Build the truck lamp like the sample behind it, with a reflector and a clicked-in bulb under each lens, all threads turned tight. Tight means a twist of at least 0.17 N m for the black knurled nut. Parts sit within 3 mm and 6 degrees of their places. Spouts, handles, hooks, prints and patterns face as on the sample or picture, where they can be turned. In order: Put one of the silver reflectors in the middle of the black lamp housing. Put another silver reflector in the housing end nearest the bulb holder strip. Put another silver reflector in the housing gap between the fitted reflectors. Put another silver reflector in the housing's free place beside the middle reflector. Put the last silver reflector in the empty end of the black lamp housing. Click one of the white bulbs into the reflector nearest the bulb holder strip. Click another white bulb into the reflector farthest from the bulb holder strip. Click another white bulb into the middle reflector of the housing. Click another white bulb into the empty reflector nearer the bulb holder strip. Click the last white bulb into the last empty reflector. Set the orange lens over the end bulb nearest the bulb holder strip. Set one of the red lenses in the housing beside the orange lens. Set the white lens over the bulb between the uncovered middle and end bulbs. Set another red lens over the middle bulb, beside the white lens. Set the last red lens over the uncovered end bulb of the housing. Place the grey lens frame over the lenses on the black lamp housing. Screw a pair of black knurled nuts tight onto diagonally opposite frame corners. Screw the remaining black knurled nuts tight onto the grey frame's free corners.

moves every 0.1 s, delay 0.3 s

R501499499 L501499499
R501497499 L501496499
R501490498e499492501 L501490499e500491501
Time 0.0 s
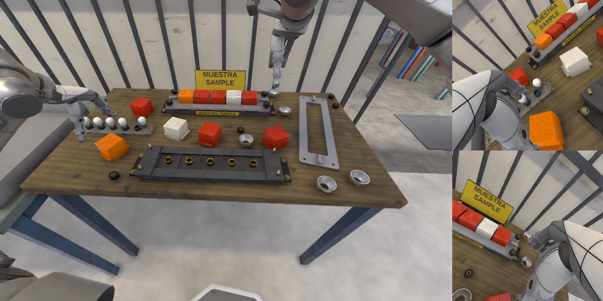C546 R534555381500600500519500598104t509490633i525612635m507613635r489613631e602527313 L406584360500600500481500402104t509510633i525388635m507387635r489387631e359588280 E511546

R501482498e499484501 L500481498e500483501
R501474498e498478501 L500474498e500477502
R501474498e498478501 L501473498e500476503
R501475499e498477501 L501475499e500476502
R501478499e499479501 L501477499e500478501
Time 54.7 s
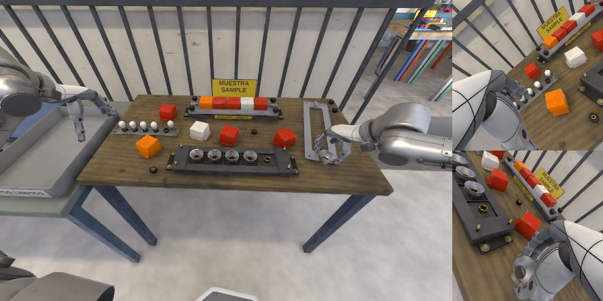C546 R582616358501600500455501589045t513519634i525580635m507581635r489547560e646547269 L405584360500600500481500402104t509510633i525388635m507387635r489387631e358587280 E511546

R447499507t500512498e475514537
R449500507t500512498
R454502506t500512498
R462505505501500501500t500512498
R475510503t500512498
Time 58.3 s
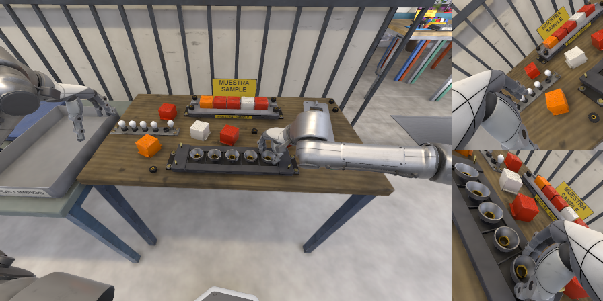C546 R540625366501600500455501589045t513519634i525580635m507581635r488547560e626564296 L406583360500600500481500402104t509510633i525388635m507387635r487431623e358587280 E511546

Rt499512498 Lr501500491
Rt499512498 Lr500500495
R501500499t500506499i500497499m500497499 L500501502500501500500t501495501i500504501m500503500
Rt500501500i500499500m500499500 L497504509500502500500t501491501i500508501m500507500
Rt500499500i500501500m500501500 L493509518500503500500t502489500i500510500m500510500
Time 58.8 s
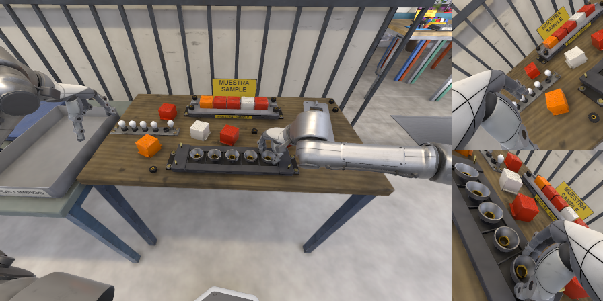C546 R540625366501600500455501589045t513519634i525580635m507581635r488547560e626563296 L406583360500600500481500402104t509510633i526388635m507387635r489457573e358587280 E511546

L490513527500505500500t502490500i500510500m500511500
Rt500499500i500501500m500501500 L487517535501507500500t502491500i500509500m500511500
Ri500502500m500502500 L485521541501508500500t502490500i500510500m500511500
R501499499t499495500i500505500m500505500 L484523545501509500500t502490500i500510500m500511500
R501498499i500506500m500506500r500498505 L483523546501509500500t502490500i500510500m500511500
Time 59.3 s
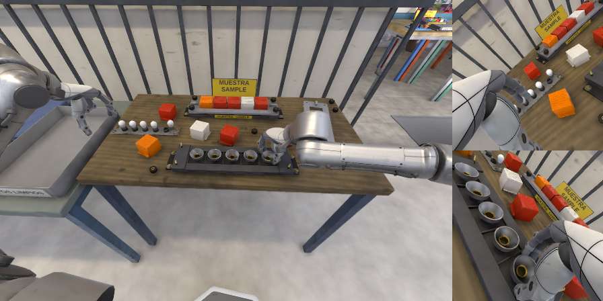C546 R540625366501600500455501589048t513517634i526582635m507582635r488547560e626564296 L401589372500600499473499404078t511495634i526402636m506401635r489457572e360587284 E511546

R501493499t499497500i500505500r500499505 L483523546502509501500t500497500i500501500m500502500
R501486499r500499506 L483523545502509501500t501483498i499508499m500508498r500499497
R501475498r501499506 L484523544502509500500t500501500i500502500m500502500r500500499
R500464498e501472503 L484523543501508500500t500501500i500501500m500501500
R500453499r500498504 L486523540501508501500t499505501i501500500m500499501r500500502
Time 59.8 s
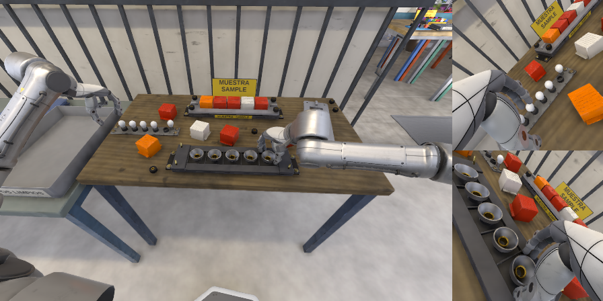C546 R540623366501600500455501589059t512513634i526588635m507588635r488546565e626562296 L392601395500600499458499409052t513482634i525413636m506414635r489457571e366587296 E511546

R501446499r500499502 L488523534502507501500r500500501
R504443496500499500500 L491522525502505501500i500501500
R506441492500497500500 L495518516
R513446485500494500500 L498511507501501501500
R521452477500490500500 L500504501
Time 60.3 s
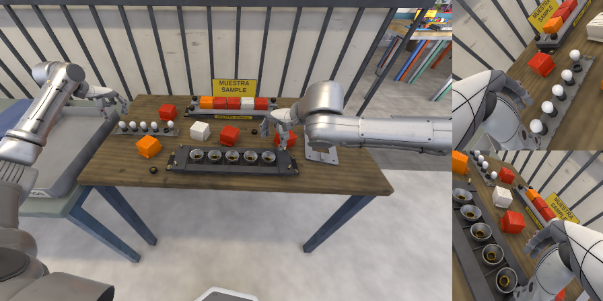C546 R540600365501600500454500589059t512513634i526588635m507588635r489543571e628546295 L385615415501600499446499416050t513482634i526416635m506416635r489457571e376585310 E511546

R529462469500487500500 L501499499
R535472463499484500500e528475455
R539482459499483500500e528480449
R541488458499482501500e525486447
R541491457499482501500e522489445
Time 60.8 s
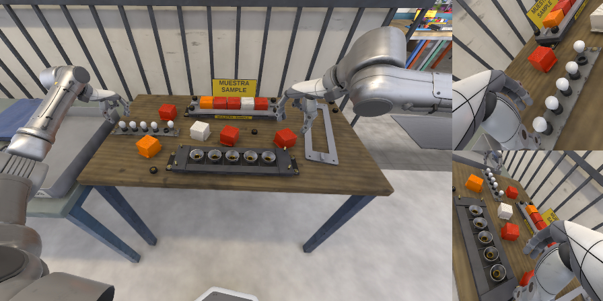C546 R551578353501600501439500579059t512513634i526588635m507588635r489544571e639530280 L384618417500600500446500416050t513482634i526416636m506416635r489457571e378585312 E511546

R541491457499481500500e517489447
R541492457499481500500e513490449
R541492457498481500500
R541492457498482500500
R540492458498482500500
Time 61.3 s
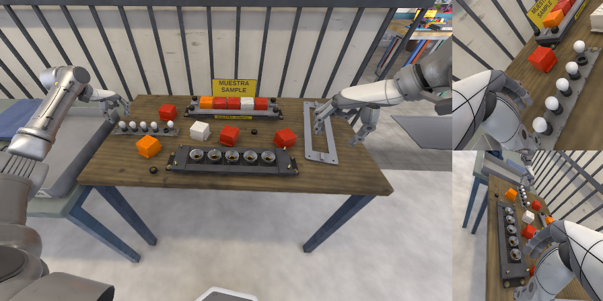C546 R571573331500600502417499555059t512513634i526588635m507588635r489544571e649523250 L384618417500600500446500416050t513482634i526416636m506416635r489457571e378585313 E511546

R538495461499483500500
R535498464499484500500
R528504471498487500500
R519508480498491499500
R511509489
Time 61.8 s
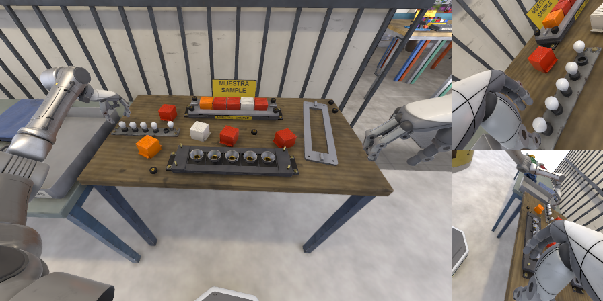C546 R590570311500600502404499527059t512513634i526588635m507588635r489544571e650519226 L384618417500600500446500416050t513482634i526416636m506416635r489457571e378585313 E511546

R505505495499498500500
hold
hold
R500500499
hold
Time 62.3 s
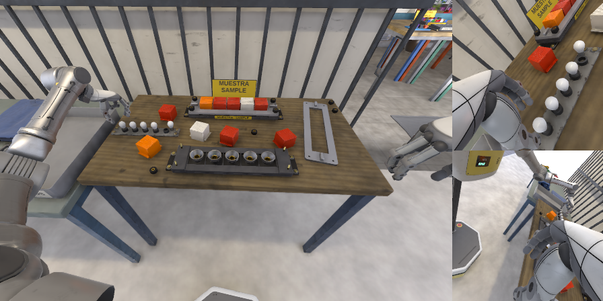C546 R595573305499600500402499519059t512513634i526588635m507588635r489544571e650518222 L384619417500600500446500416050t513482634i526416636m506416635r489457571e378585313 E511546

R500500499
R500500499 L500498498
R499500499
hold
R500500499
hold
L501499499t500498500i500502500m500502500
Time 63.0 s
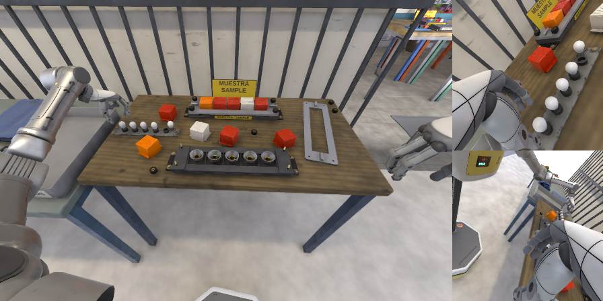C546 R595573306500600500402500519059t512513634i526588635m507588635r489544571e650518222 L384618417500600500446500416050t513482634i526416636m506416635r489457571e378585313 E511546

L501504498t501495500i500505500m500505500
L501509498t501495500i500505500
L501515498t501495500i500506500m500505500
L500517498t501495500i500506500m500505500
L500512499i500506500m500505500
L500504499t501496500i500506500m500505500
Lt501495500i500506500m500505500
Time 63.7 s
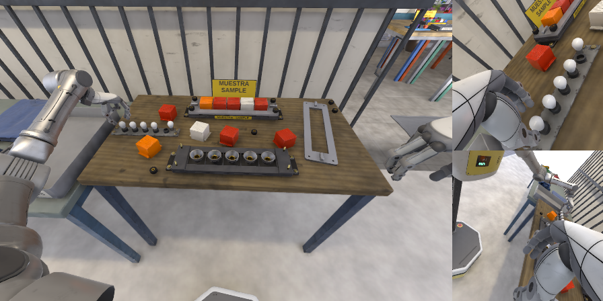C546 R595573306500600500402500519059t512513634i526588635m507588635r489544571e650519223 L385623417500600500446500416038t514476634i526423636m506422635r489457571e379588312 E511546

Li500506500m500505500
Lt501495500i500506500m500505500
Lt500500499i500504500m500505500
Li500501500m500505500
Lm500505500
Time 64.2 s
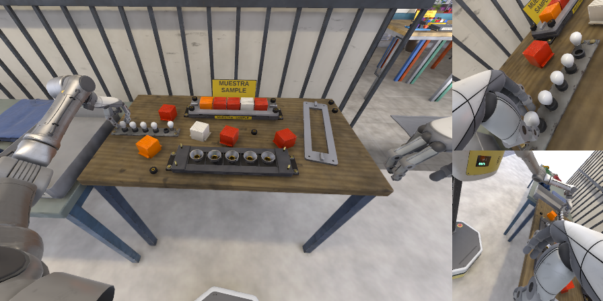C546 R595573306500600500402500519059t512513634i526588635m507588635r489544571e650519223 L385625417500600500446500416023t515471634i526432636m506430635r489457571e379588312 E511546

Li499503499m501500500
Lt501486497i499509497m500505497r500500498
Lt502476494i498513496m500509495r500500497
L500497499t503474492i498513496m499511495r500500497
L500491499t502474492i497514495r500500497
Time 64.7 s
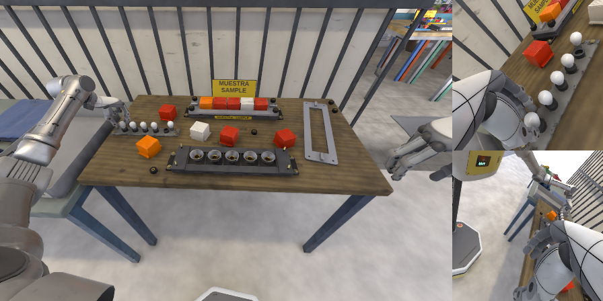C546 R595573306500600500402500519059t512513634i526588635m507588635r489544571e650518222 L385625417500600500446500416022t515472634i526434636m507434636r489457571e379588312 E511546

L500483499t502474492i497515495m499512495r500500497
L502471498t503473491i497516494r500500497
L507462495t503473490r500499497
L520462488t503472490m500512494r500499497
L534469481t503470489i497517494m500513494r500499497
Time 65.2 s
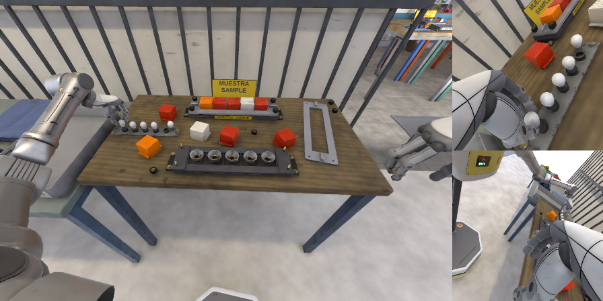C546 R595573306500600500402500519059t512513634i526588635m507588635r489544571e650518222 L385621417500600500446500416018t515469634i526435636m506436635r489457566e378586312 E511546

L543482476t503467487i496519493m500515493r500499497
L548493473t504466486i496519492
L551499472t504466486r500499498e503520491
L551500472t504466486r500498499
L551500472t504466486m498516492
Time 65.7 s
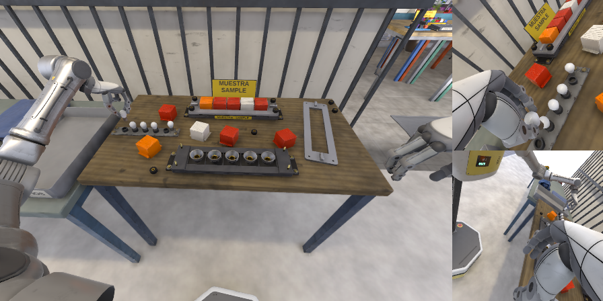C546 R595573306500600500402500519059t512513634i526588635m507588635r489544571e650519223 L399607409499600500446500416017t515469634i526435636m507436635r489455561e374588307 E511546

L551500472t504466486
L552500472t504466486
L552500473t504466486
L550499473t504466486
L551499472500501499500t504466486
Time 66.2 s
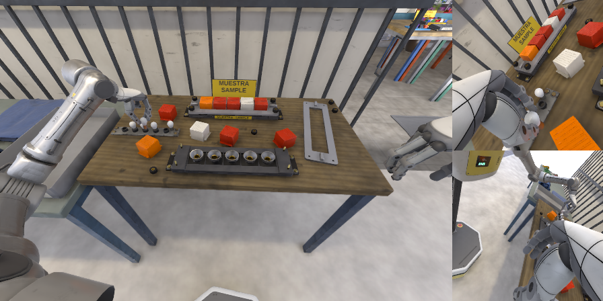C546 R595573306500600500402500519059t512513634i526588635m507588635r489544571e650519223 L425606395499600500446500416017t515469634i527435636m507436635r489453560e377596304 E511546

L550499473t504466486e520514509
L550500473t504466486e524515511
L549501473t504466486
L548503473t504466486
L540512478t504466486
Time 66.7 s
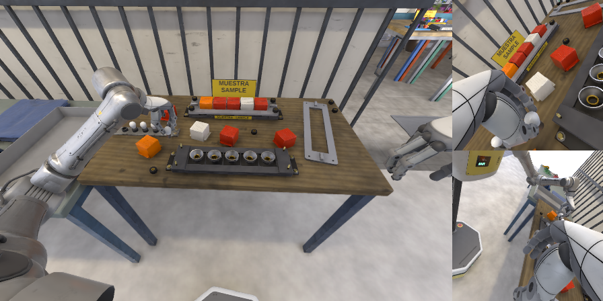C546 R595573306500600500402500519059t512513634i526588635m507588635r489544571e650519223 L451606381500600501446500416017t515469634i527435636m506436635r489453560e386603308 E511546

L530521483t504466486
L517523490t504466486m499515493
L506519495t504466486
L500511498t504466486i496519492
L499504499t504466486
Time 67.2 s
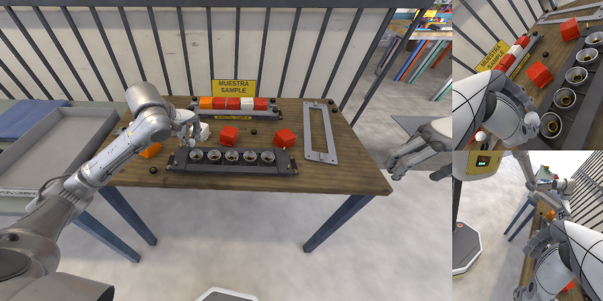C546 R595573306500600500402500519059t512513634i526588635m507588635r489544571e649519223 L472613370499600500445500416017t515469634i527435636m506436635r489453560e395610309 E511546

Lt504466486
Lt503466486
Lt503466486
Lt503466486
Lt503466486i495519492
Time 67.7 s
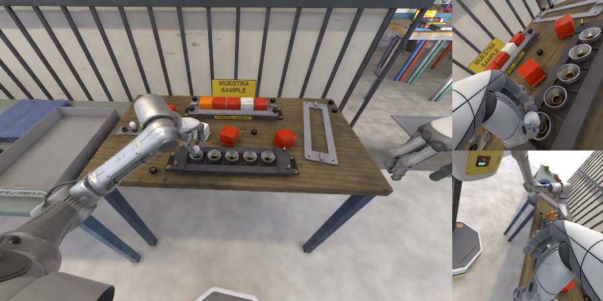C546 R595573306500600500402500519059t512513634i526588635m507588635r489544571e649519223 L473617370500600500445500416017t515469634i527435636m506436635r489453560e395612308 E511546

L498499500t503466486
Lt503466486
Lt503466486
Lt503466486i497520492
Lt503466486
L499500499499500499500t503466486
L499502499499500498500t503466486
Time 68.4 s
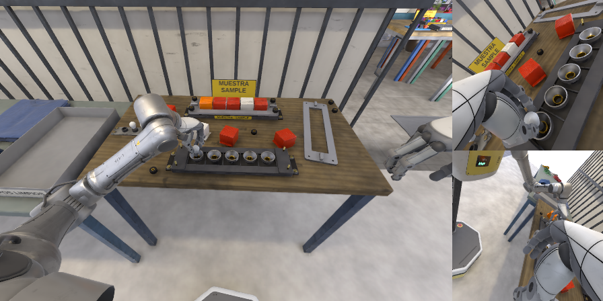C546 R595573306500600500402500519059t512513634i526588635m507588635r489544571e649519223 L472617370500600500445500416017t515469634i525435636m505436635r489453560e395612308 E511546

L498503500499500498500t503466486
L498503500499500498500t503466486
L498503500499500498500t503466486
L499503499499500498500t503466486
L499504499500500498500t503466486
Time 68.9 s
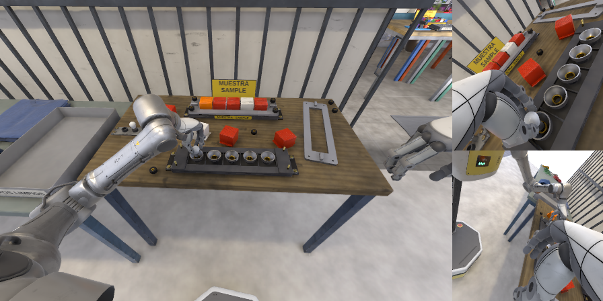C546 R595573306500600500402500519059t512513634i526588635m507588635r489544571e649519223 L472618370502600499445500416017t515469634i526435636m506436635r489453560e394613306 E511546

L499506500t502466486
L499506500t502466486
Lt502466486m500514493
Lt502466486
Lt502466486
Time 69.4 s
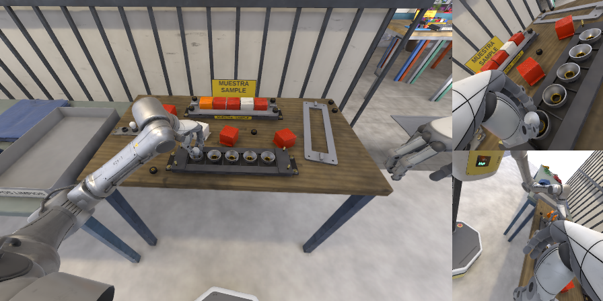C546 R595573306500600500402500519059t512513634i526588635m507588635r489544571e649519223 L472621370505600498445501416017t515469634i526435636m506436635r489453560e394614304 E511546

Lt502466486
L499501499t502466486
L499504499t502466486
L499507499t502466486
L499508499t502466486
L499511499t502466486
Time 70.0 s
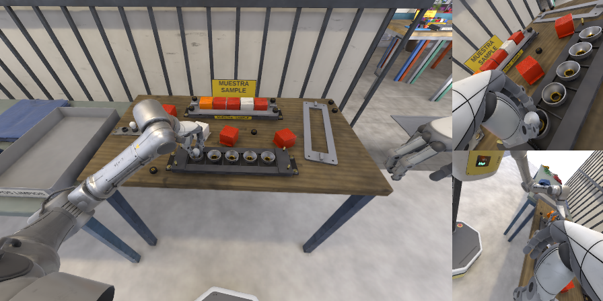C546 R595573306500600500402500519059t512513634i526588635m507588635r489544571e649519223 L472622370505600498445501416017t515469634i526435636m506436635r489453560e394615304 E511546

L499514499t502466486
L499515500t504466486i496519493m500515493
Lt504465486
L499512499t504465486m500514493
L499508499t504465486
